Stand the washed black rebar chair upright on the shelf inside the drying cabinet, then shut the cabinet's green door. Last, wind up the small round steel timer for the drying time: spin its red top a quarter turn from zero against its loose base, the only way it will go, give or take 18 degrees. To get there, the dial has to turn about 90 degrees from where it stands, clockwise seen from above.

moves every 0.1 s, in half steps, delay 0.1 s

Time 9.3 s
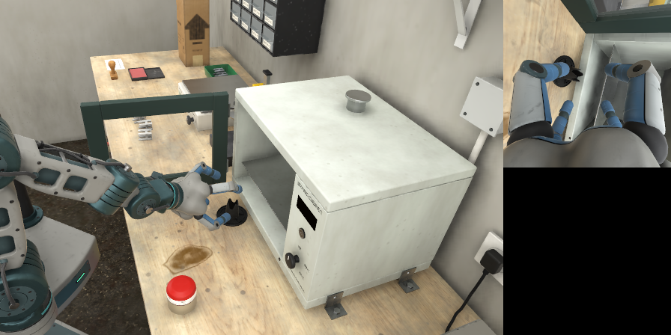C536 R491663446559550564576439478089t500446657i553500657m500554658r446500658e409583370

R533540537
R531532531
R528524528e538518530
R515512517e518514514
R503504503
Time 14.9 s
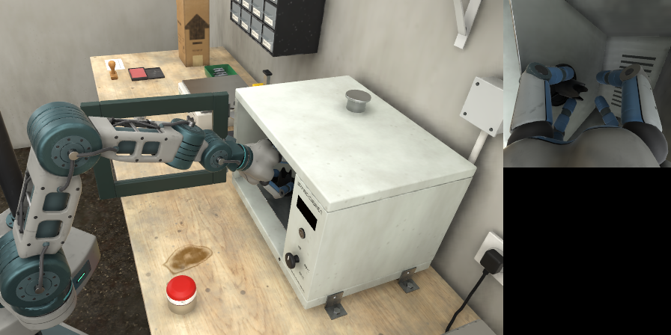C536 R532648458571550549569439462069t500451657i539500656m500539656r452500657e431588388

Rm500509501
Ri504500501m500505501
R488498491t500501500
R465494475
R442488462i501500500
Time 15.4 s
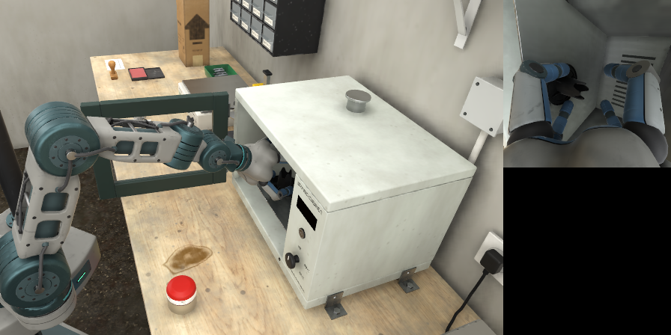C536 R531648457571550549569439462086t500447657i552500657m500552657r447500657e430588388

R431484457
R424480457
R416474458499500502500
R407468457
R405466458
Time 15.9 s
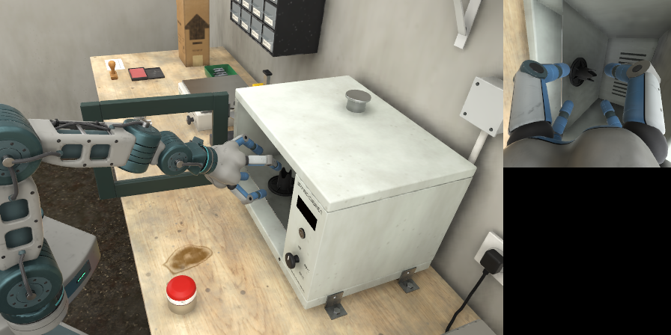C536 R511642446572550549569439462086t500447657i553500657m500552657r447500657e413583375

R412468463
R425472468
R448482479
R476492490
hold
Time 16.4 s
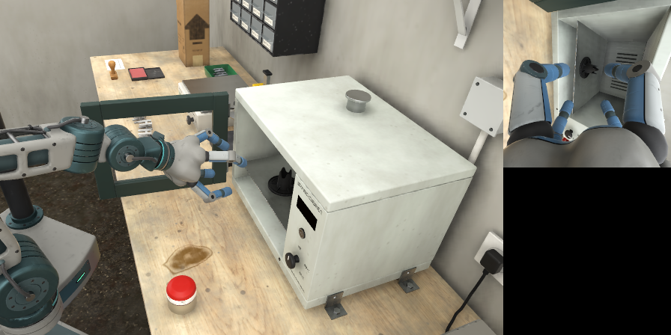C536 R492635438571550549569439462086t500447657i553500657m500552657r447500657e396584359

hold
hold
R474474505499492502500t500494500i506500500m500507500r494500500
R448444512497484503500t500482500i518500500m500519500r482500500
R427420516497478503500t500471500i529500500m500530500r471500500
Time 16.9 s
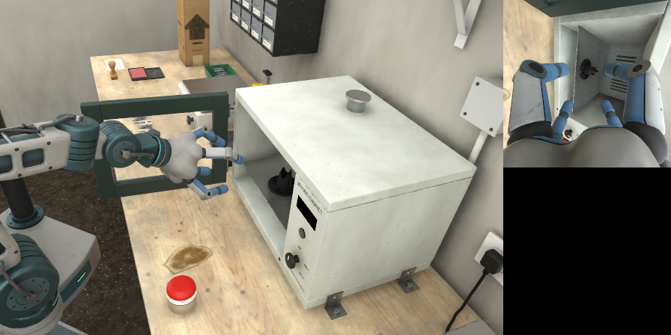C536 R491634439570551551570439463088t500447657i553500657m500553657r446500657e394584357

R421414520496474505500t500468501i532500501m500532501r469500501
R416410523496470505500t500479501m500523500r477500501
R414408522497470503500t500488500i516500499m500515499r484500499
R414408522499470502500t500495499
R415408524499470502500
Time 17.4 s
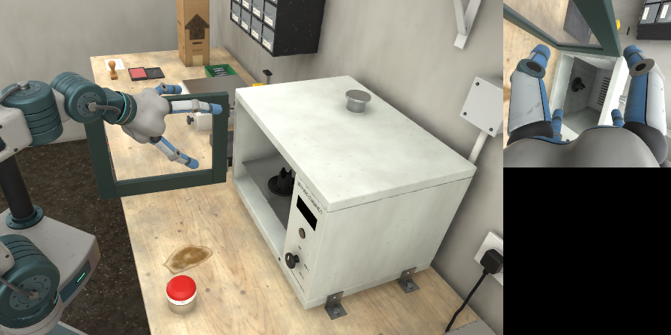C536 R467609444554554565579440485161t500409658i591500658m500591658r409500658e388588348

R415410529500468500500
R416416538502468501500
R421430559502466501500
R427446585500464500500
R440470607500464500500
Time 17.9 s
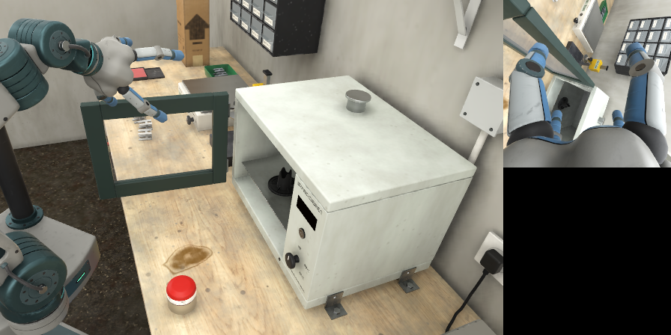C536 R446588455534554577580440507161t500407657i594500657m500593657r407500657e391588349

R451486618500464500500
R458494621502464501500
R464502619502466501500
R469526604495472502500
R476548581487478501500
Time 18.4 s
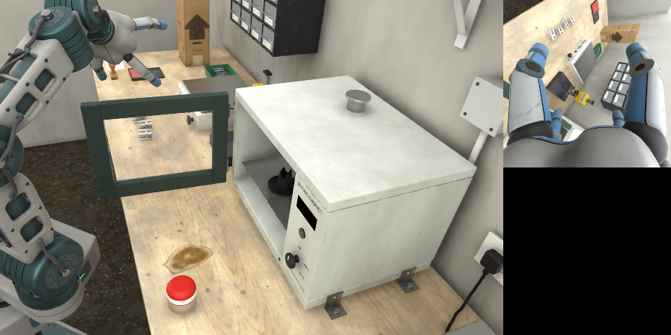C536 R434586485508555583574441532161t500407657i594500657m500593657r407500657e407583370

R487570542476486501500
R497578507471496502500
R508562469476506501500
R513538441483514500500
R520516422491520501500
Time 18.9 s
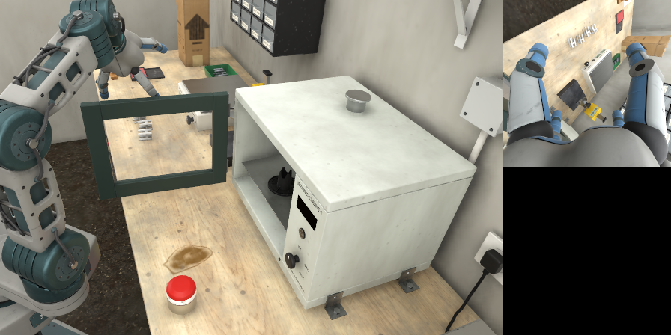C536 R432602491502570572573450547161t500407657i594500657m500593657r406500657e413582381

R529508417496522500500
R540500417497524501500
R549500420497526501500
R560500425497526501500
R567500430498526499500
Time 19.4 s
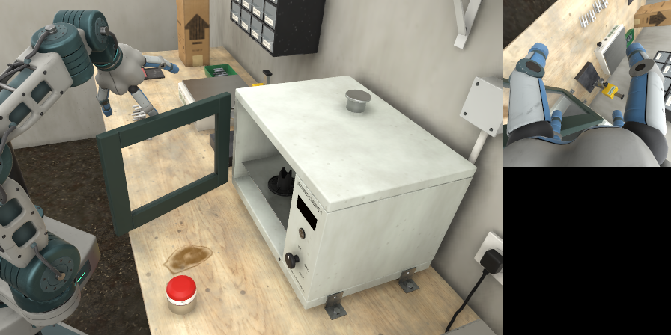C536 R442604468517573566582452532161t500407657i594500657m500593657r407500657e405583366

R574500437498526499500
R579500443497526501500
R584500452497526501500
R585500460497524501500
R584500467498522499500
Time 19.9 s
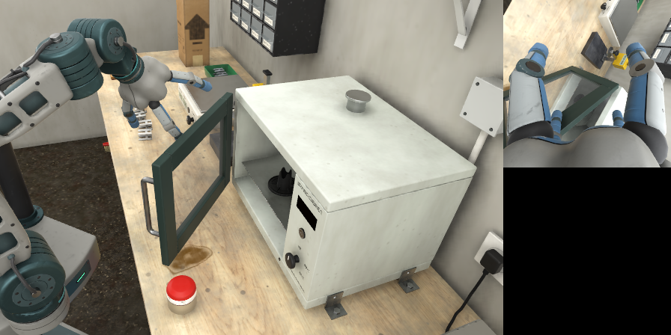C536 R463604453531574560587453513161t500407657i594500657m500593657r407500657e400583364

R582500472498520499500
R577498479498518499500
R572498486500518500500
R566500490500516500500
R563500493500514500500
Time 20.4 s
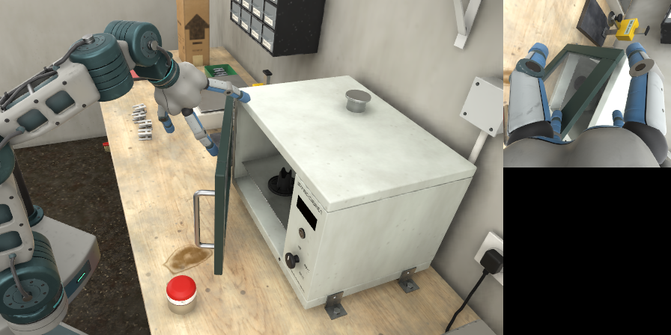C536 R483605447540575553589454498161t500407657i594500657m500593657r407500657e407582370

R558500495498514499500
R553500497498512499500
R545498501500510500500
R542498502501508498500
R540498503501508498500
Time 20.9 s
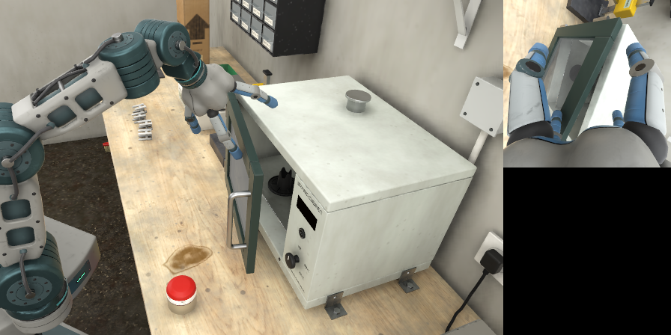C536 R497605446545576548588454490161t500407657i594500657m500593657r407500657e415583376

R537498504500508500500e529508514
R537498504500508500500
R538500502500508500500
R537500504501506498500
R533500503501506498500
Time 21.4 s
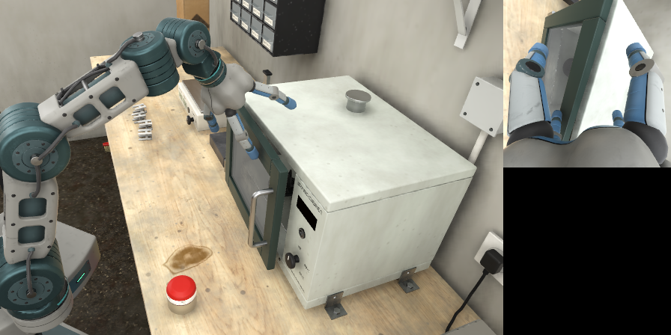C536 R507605447548576544587454484161t500407657i594500657m500593657r407500657e423585380

R521500502
hold
R503498499
Rr502500501
hold
R485500488497496497500t500512500i488500500m500488500r514500501
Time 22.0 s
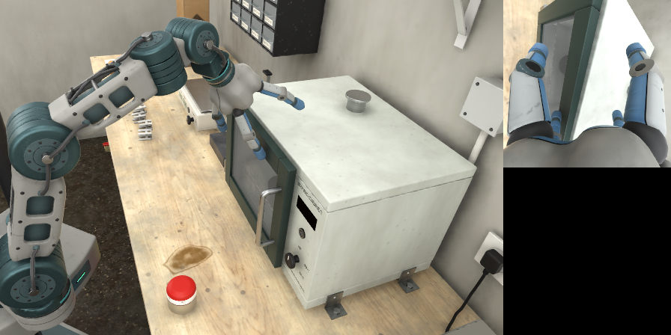C536 R511605447549576543587454481161t500407657i594500657m500593657r405500657e426585382

R459500469493492495500r513500501
R428500448490486492500t500511500i489500500m500489500r512500500
R411502437488482491500t500511499i490500499m500490499r510500499
R410512428482478491500t500511500i489500500m500489500r510500500
R420528421474472490500t500511500i489500500m500489500r511500500
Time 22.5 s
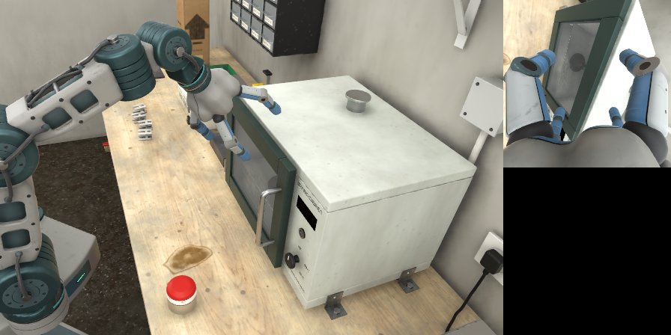C536 R498605438550575543585449492140t500421658i580500658m500580658r420500658e411583372

R434548416466464489500t500512500i488500500m500489500r511500500
R454566415459458490500t500512500i489500500m500489500r511500500
R470578417455454493500t500511500i489500500m500489500r511500500
R480582421454452497500t500505500i496500500m500491500r510500500
R481582424455452499500t500503500i495500500m500496500r504500500
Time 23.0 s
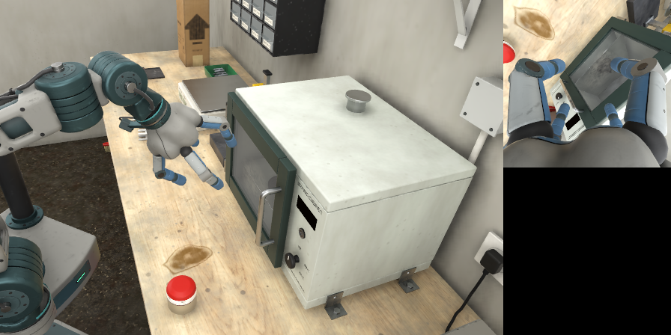C536 R483616418546581536577443530108t500438658i565500658m500565658r434500658e393583361

R482580426456450502500t500501500i500500499m500500499r500500499
R481578428457448505500t500504500i494500500m500496500r504500500
R481576430460446508500t500501500i497500500m500498500r502500500
R477574433463446511500t500503500i495500500m500495500r505500500
R478572435466446515500t500498500i499500500m500499500r501500500
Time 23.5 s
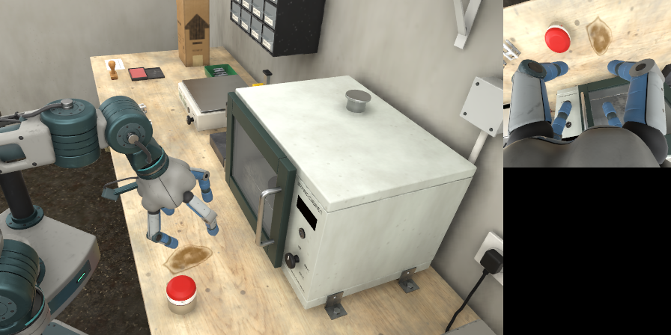C536 R477640396531593519546468583095t500444658i558500657m500558658r442500658e390583361

R481564445473452515500
R485550457480464513500t500498500m500501500r499500500
R489530474488478508500
R496512490494490504500
hold
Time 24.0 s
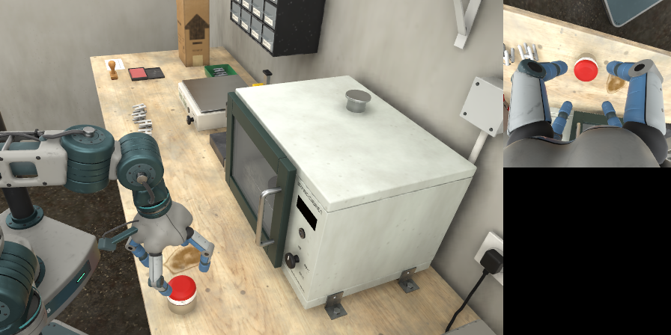C536 R472654384515599508515490598095t500443658i557500657m500557657r443500658e393583361

hold
hold
R506524502494500509500
R511550504491500518500
R515564506492500520500
